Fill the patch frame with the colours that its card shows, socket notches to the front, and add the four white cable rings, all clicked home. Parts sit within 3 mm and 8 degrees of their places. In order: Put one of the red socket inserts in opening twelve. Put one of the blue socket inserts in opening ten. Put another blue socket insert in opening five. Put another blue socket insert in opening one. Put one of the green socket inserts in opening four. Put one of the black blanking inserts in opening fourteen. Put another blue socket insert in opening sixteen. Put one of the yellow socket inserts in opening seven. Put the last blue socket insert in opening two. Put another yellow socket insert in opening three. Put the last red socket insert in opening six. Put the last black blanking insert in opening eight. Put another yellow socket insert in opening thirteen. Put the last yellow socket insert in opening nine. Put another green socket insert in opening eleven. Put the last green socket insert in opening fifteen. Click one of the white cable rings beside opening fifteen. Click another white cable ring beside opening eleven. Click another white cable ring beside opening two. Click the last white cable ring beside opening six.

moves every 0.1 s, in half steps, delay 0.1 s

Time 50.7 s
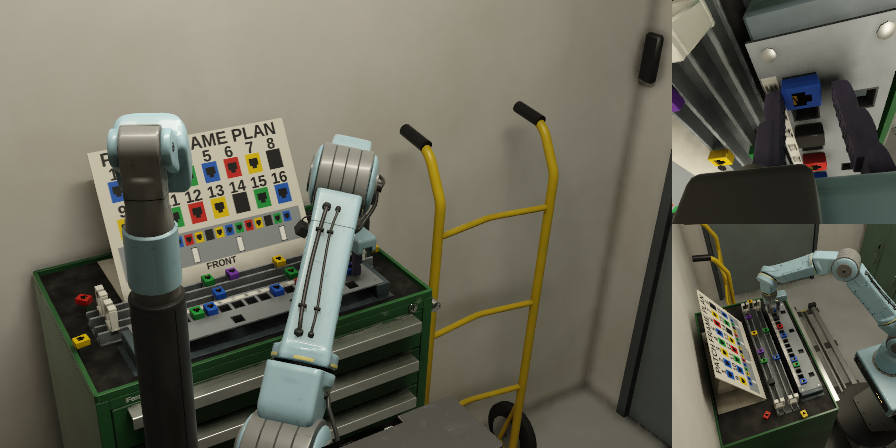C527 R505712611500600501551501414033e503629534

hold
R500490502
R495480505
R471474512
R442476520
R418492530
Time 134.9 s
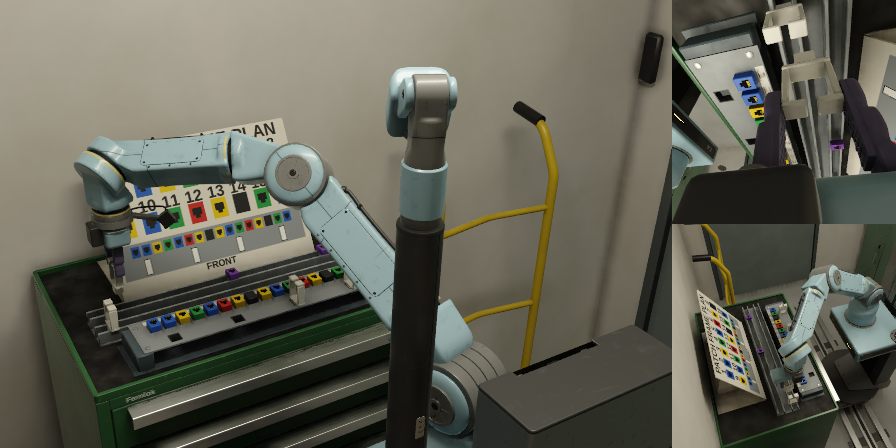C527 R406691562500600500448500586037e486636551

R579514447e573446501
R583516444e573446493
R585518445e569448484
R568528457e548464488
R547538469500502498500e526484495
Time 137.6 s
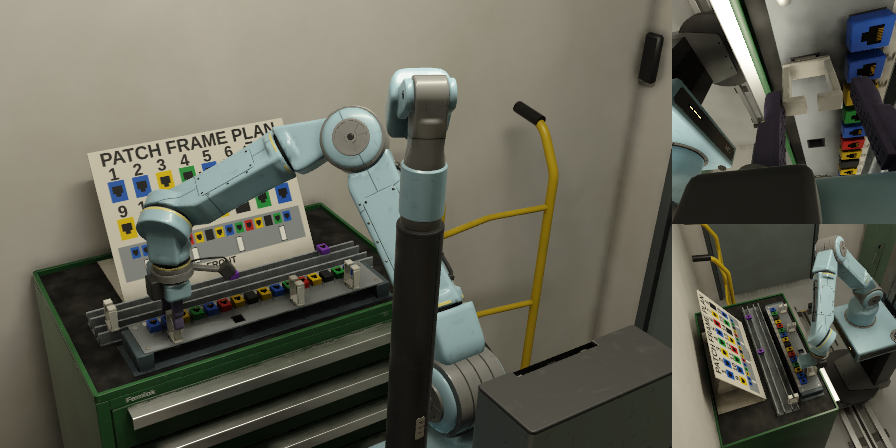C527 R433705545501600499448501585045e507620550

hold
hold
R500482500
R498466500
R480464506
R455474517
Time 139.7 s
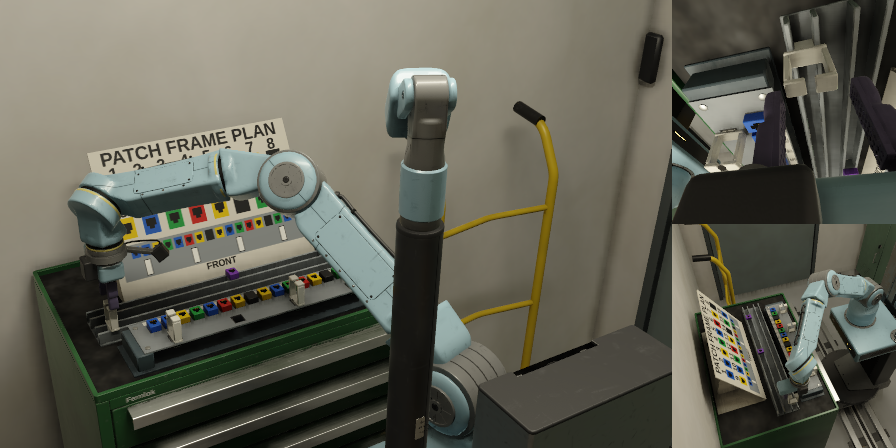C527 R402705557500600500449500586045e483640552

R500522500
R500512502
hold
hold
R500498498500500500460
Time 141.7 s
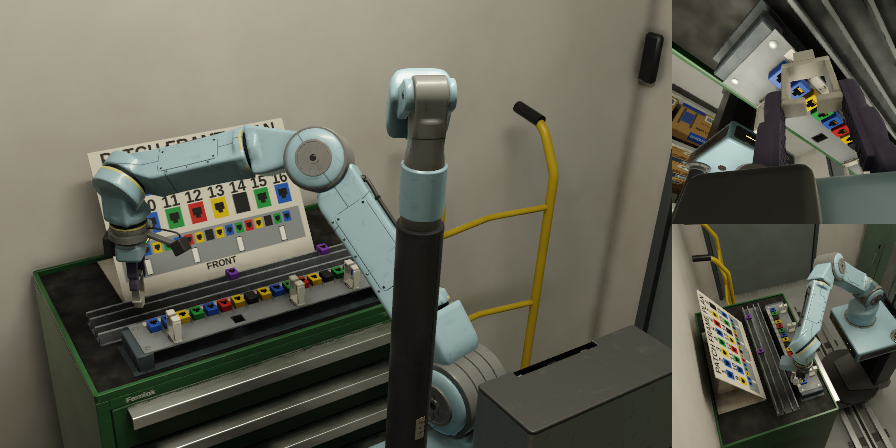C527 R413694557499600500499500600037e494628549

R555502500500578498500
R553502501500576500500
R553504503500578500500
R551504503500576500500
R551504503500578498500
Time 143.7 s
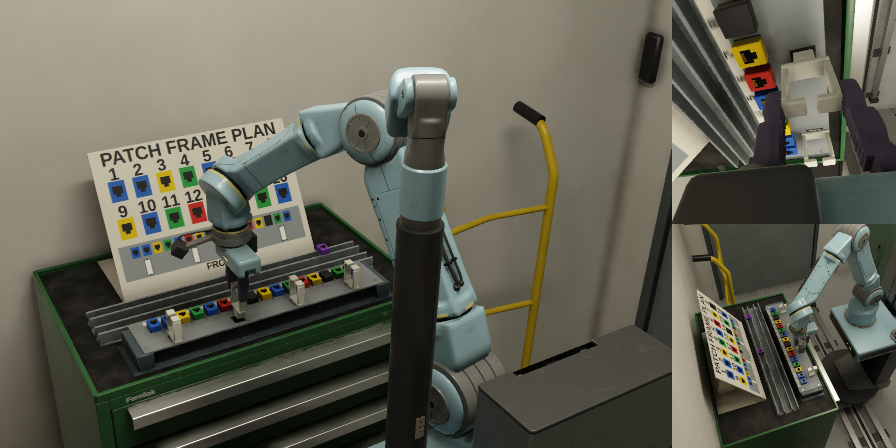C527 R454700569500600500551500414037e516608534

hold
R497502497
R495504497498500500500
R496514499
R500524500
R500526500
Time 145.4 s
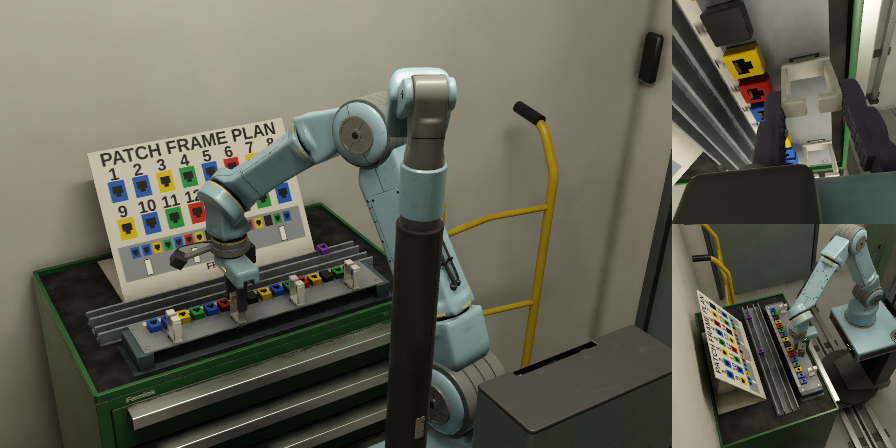C527 R453706568500600499551500414037e514609535

hold
hold
hold
R500484502
R499464504
R498448502
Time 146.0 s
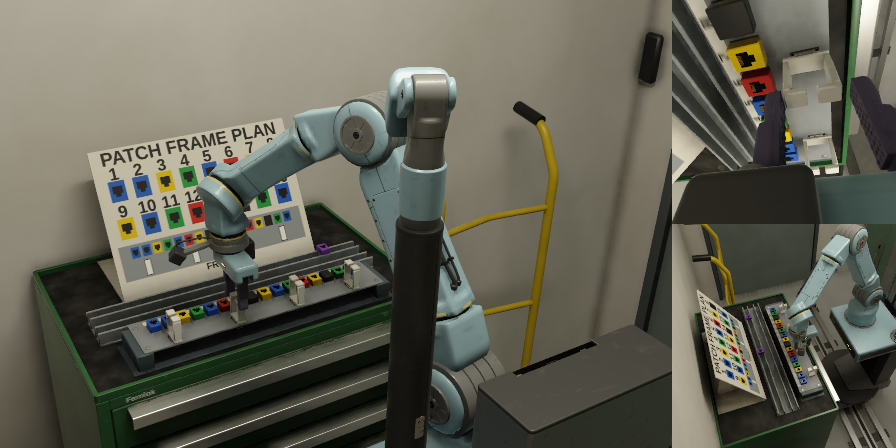C527 R453702569500600499551499414045e514609535

R495440497500500500527
R488434481
R478432467
R471438455500500498500
R467444452
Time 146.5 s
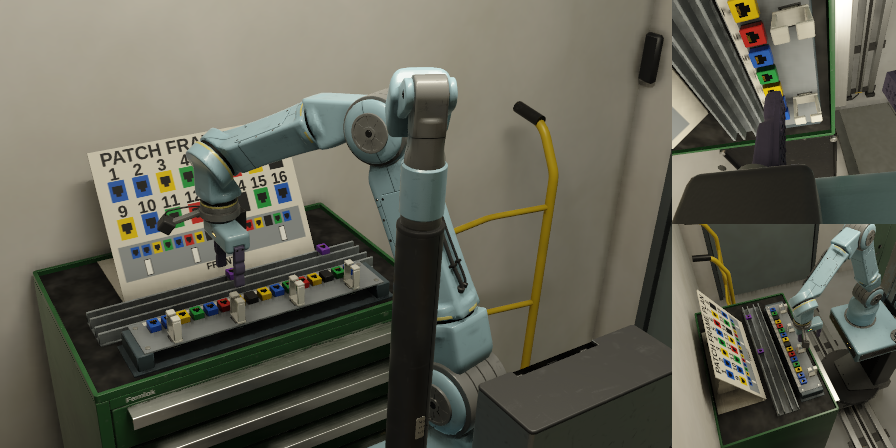C527 R449685564500600499551500414072e518606529

R472454457
R478464467
R488480481
hold
R500500500
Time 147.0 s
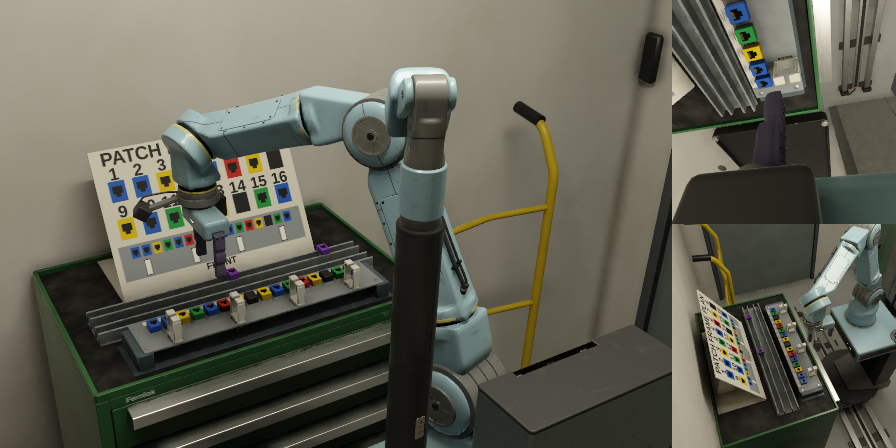C527 R444675555501600500551499414072e517605524

hold
hold
hold
hold
hold
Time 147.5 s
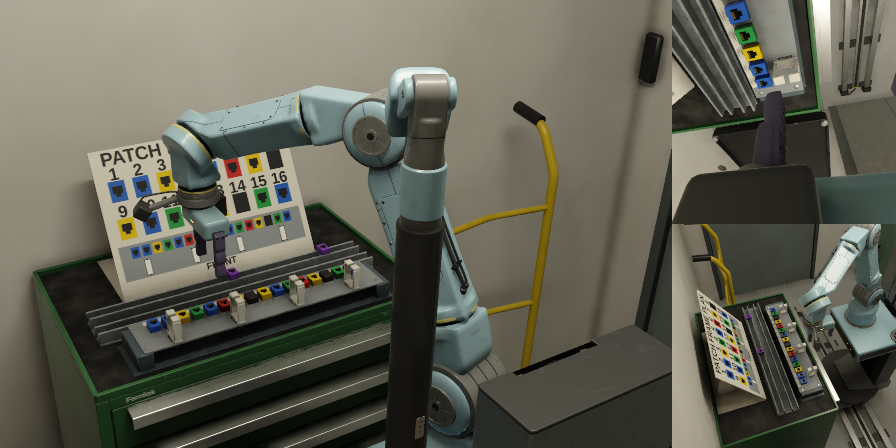C527 R444675555500600499551499414072e517605524

hold
hold
hold
hold
hold
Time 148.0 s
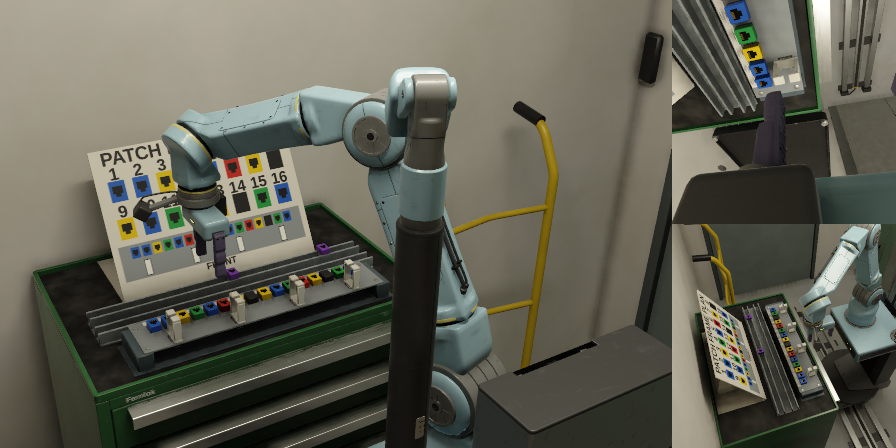C527 R444675555500600499551499414072e517605524

done
